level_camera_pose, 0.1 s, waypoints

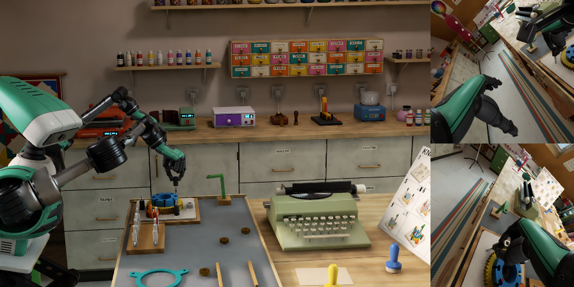R -156 581 1917, 0 100 0, 100 0 -9, 4, tips 15 33 124, 16 60 124, 7 45 63, -10 42 56, -22 41 51. L -273 501 2129, 0 100 -1, -100 0 -8, 96, tips 15 12 123, 21 -106 124, 4 -106 125, -13 -107 122, -28 -104 102. Base. Camera 701, 0 23 97, 100 2 0
R461645729500600500600500491004t500500500i500500500m500500500r500500500l500500500 L432625782500600499400500492096t500500500i500500500m500500500r500500500l500500500 B500500500

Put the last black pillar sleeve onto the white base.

R461646729500600497600500491000t501513496i502488496l501499501 L432625782500600500400500492096
